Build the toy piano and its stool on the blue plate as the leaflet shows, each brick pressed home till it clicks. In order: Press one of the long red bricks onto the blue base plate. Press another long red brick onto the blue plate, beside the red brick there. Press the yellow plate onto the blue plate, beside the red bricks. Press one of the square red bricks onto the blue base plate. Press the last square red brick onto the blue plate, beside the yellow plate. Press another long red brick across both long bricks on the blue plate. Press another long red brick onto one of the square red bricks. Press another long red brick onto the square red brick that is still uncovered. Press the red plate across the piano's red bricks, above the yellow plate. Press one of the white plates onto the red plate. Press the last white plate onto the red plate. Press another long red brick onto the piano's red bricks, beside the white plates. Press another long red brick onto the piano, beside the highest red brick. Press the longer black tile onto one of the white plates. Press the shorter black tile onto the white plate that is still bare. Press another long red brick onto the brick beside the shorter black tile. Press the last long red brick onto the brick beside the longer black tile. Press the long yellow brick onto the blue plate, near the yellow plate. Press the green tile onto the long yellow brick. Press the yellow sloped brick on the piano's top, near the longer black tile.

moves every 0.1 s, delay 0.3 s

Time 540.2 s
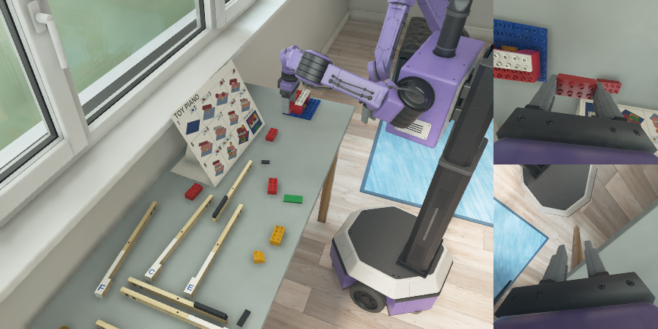C541 R620740592500600500414500449033e647614628 L543735611500600498459499409062e551650534

L505512528e513518526
L501511514e507512514
L499507506e503506506
L500505502
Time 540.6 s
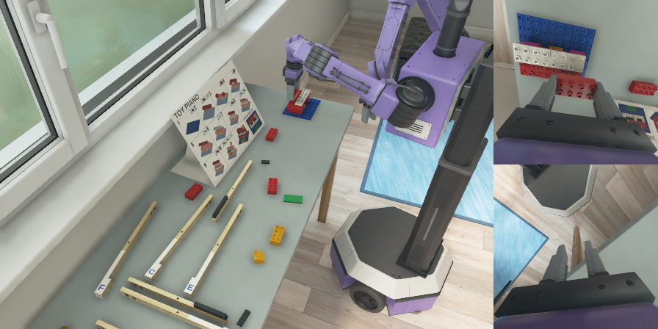C541 R620740592500600500414500449033e647614628 L549737635501600499461500408062e561658556

hold
L500501500
hold
hold
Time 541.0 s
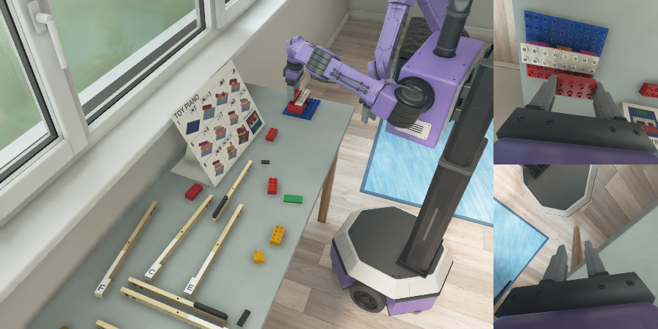C541 R620740592500600500414500449033e647614628 L549739637501600500461500408062e562659558

L500502500
L501504499
L501506499
L501506500
L500506500
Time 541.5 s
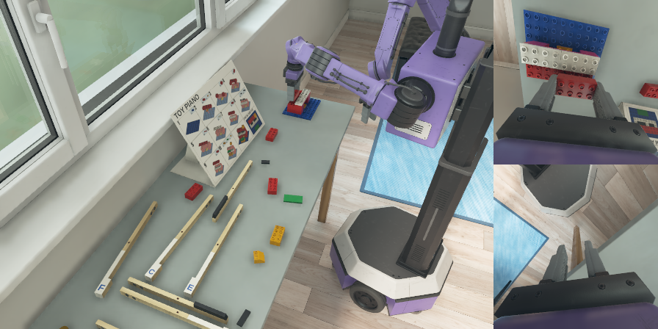C541 R620740592500600500414500449033e647614628 L549740637500600500461500408062e562660558

L500506500
L500506500
L501505500
hold
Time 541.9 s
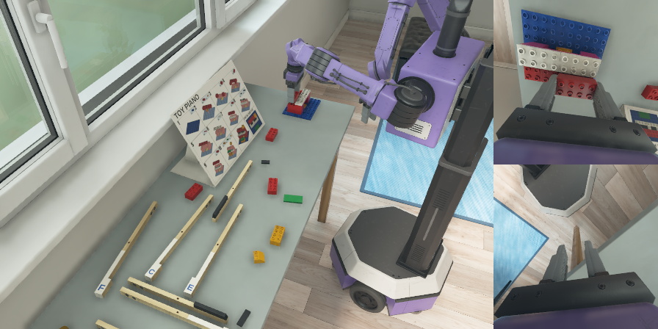C541 R620740592500600500414500449033e647614628 L549742637501600500461500408062e562661558

L502502499
L501502499
L501503499
L500505500
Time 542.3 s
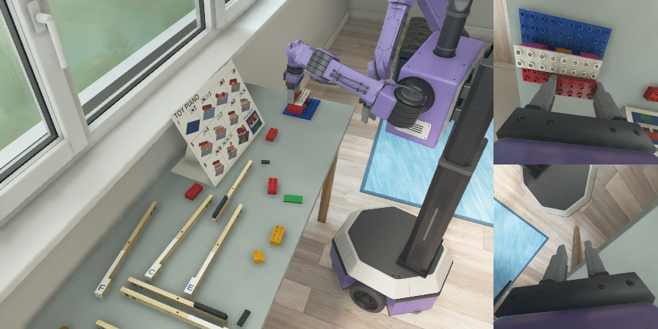C541 R620740592500600500414500449033e647614628 L549743637500600500461500408062e562661558

L500508500
L500511500
L500514500
L500517500499500500500
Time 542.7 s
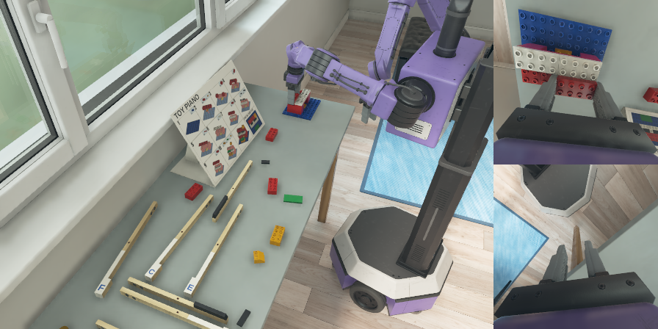C541 R620740592500600500414500449033e647614628 L550744637500600500461500408062e562661558

L500517500
L500518500
hold
hold
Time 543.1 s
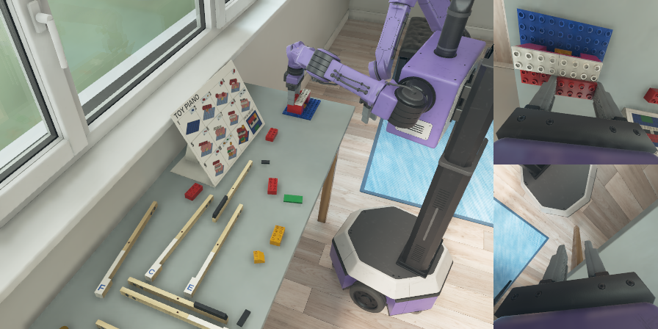C541 R620740592500600500414500449033e647614628 L550745637500600500461500408062e562662559

L500509500
L500502500
L500500500
L500500500500500500510e498501498
L500500500500500500508
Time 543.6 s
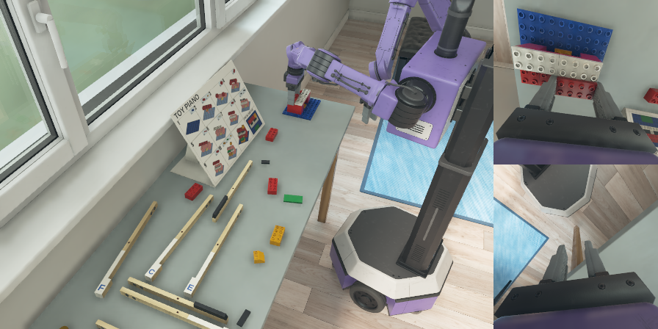C541 R620740592500600500414500449033e647614628 L550745637500600500461500408062e562662559

hold
hold
L500498499
L500492498
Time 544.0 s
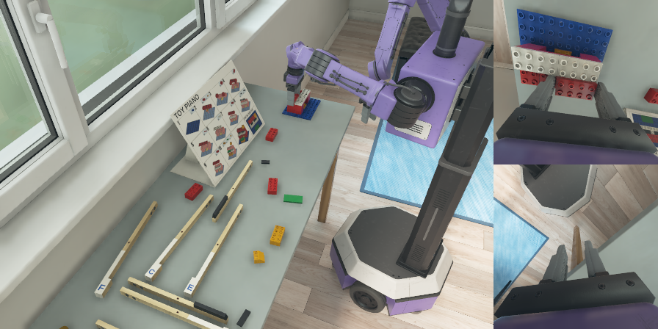C541 R620740592500600500414500449033e647614628 L550745637500600500461500408070e562662558

L499484496
L496477486
L493474474
L488480455e479475456
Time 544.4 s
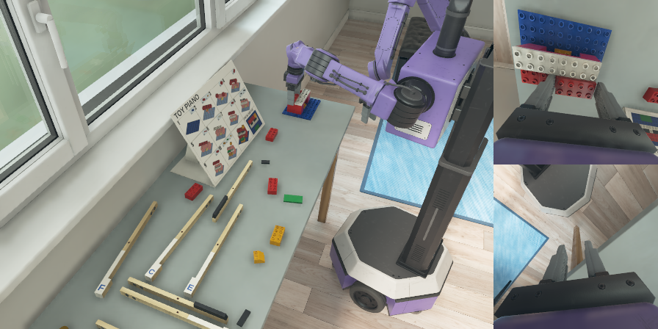C541 R620740592500600500414500449033e647614628 L550742636500600500461500408070e561660558

L484488440e476477444
L481495429e476482436
L480497425e481484432
L480499423e485490430
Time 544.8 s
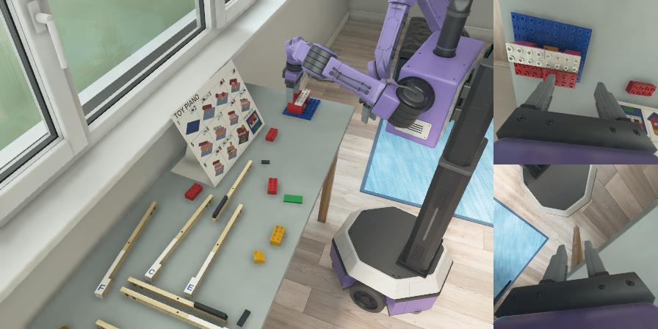C541 R620740592500600500414500449033e647614628 L547736627500600500461500408070e558654550

L480499423e491492429
L480499423e496496429
L480500424e500502431
L482504432e503507437
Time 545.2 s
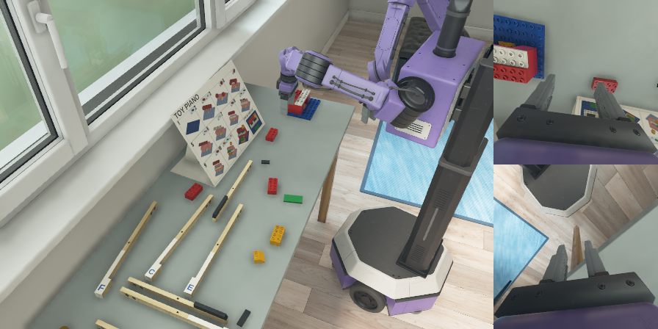C541 R620740592500600500414500449033e647614628 L539735599500600501461501408070e549647522

L485509442e505510448
L490514460e503511467
L494516476
L498513490
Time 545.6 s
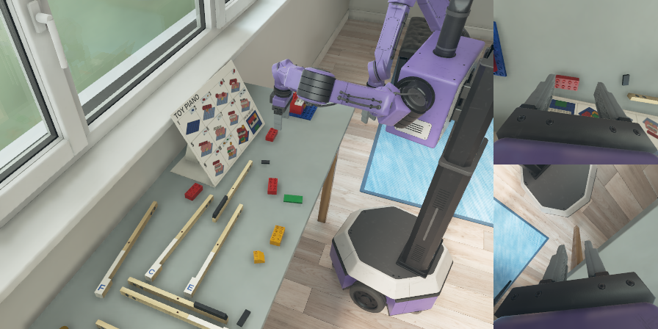C541 R620740592500600500414500449033e647614628 L532735576500600501461501408070e549649499

hold
L500502499
hold
hold
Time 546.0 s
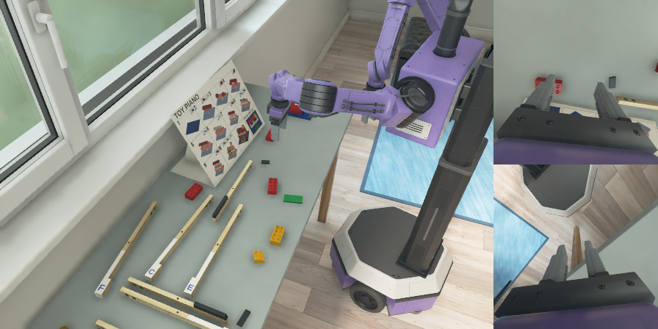C541 R620740592500600500414500449033e646614628 L530740570500600500461500408070e550651495

B500500502
B500500510
B500500521
L500500499 B500500533
L500500498500499500500 B500500543
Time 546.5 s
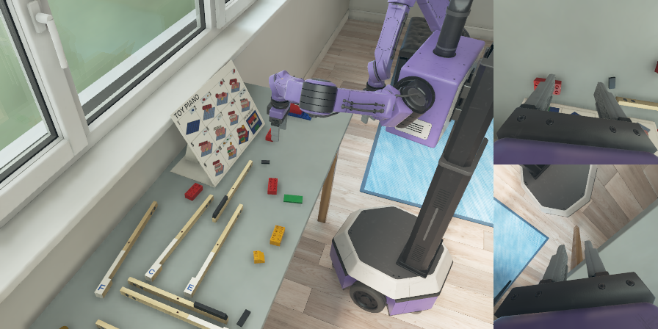C541 R620740592500600500414500449033e646614628 L530740569500600500461500408070e550651495

R500500499 B500500552
L500500499 B500500560
B500500567
L500500499 B500500572
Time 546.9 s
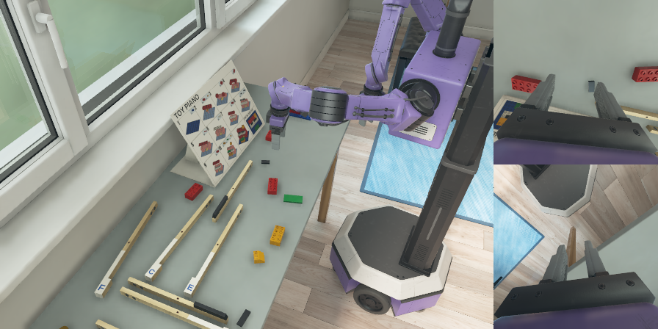C541 R616740587500600500420500440033e640614626 L529740555500600500472500404070e555651485

R500500499 B500500576
R500500499500499500500 B500500579
B500500581
B500500581
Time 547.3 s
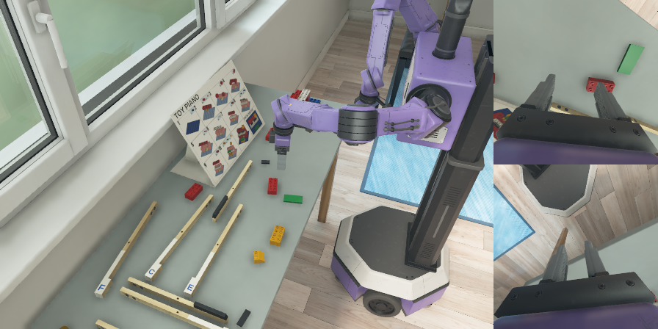C541 R610740576500600500434500425033e626614619 L532740527500600500492500400070e570651464

B500500579
B500500575
B500500569
B500500563
